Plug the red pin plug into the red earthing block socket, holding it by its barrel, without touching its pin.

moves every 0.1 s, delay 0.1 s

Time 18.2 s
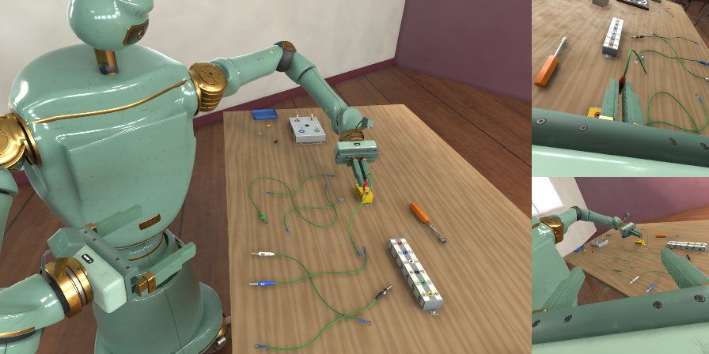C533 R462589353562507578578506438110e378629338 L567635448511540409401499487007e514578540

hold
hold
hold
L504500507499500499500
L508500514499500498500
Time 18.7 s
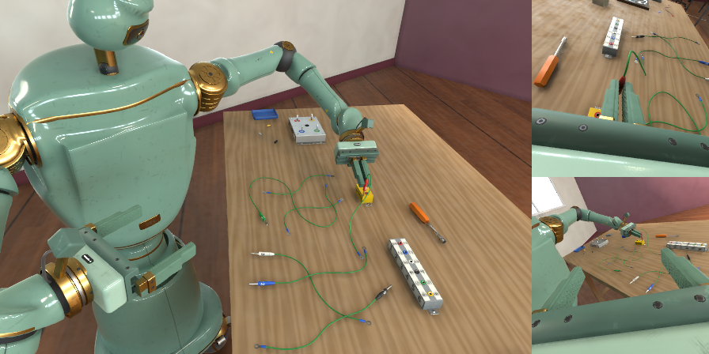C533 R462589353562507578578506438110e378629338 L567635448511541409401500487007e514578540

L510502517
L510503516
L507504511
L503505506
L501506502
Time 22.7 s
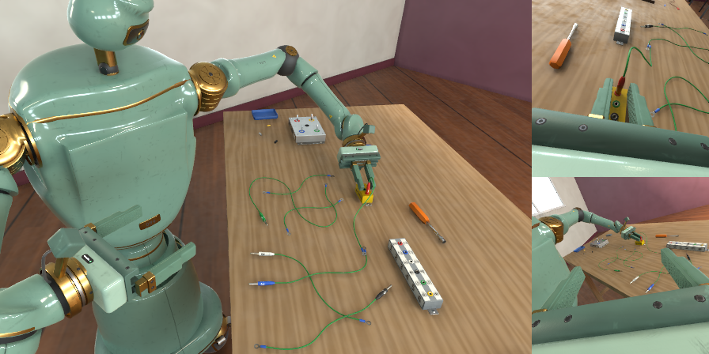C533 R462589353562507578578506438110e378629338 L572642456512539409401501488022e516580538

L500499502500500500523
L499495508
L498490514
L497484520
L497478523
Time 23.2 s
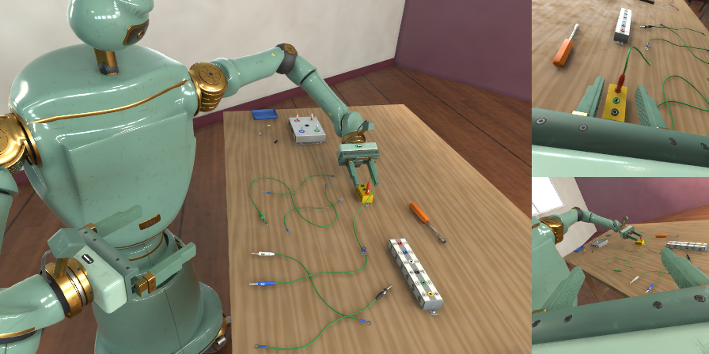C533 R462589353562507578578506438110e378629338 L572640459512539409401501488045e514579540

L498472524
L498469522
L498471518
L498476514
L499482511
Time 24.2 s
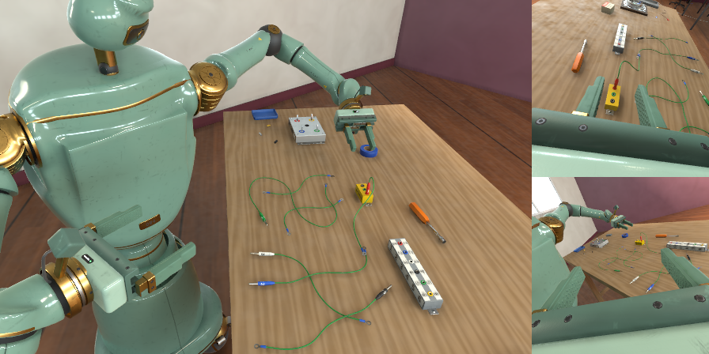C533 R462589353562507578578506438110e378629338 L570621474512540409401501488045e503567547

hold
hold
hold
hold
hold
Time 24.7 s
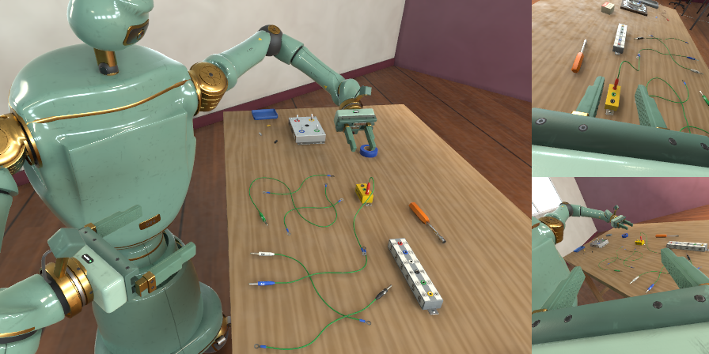C533 R462589353562507578578506438110e378629338 L570621474512540409401501488045e503567547

hold
hold
hold
hold
hold
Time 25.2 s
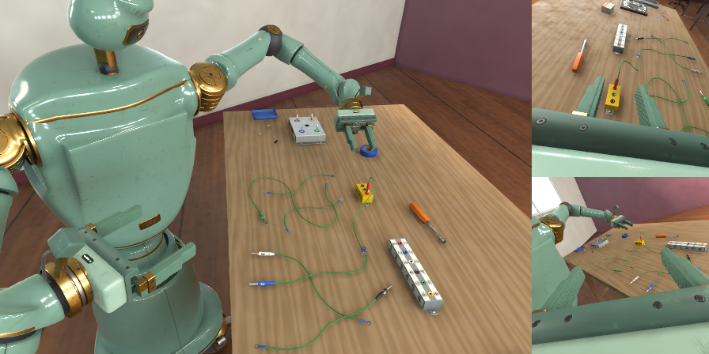C533 R462589353562507578578506438110e378629338 L570621474512540409401501488045e503567547

done
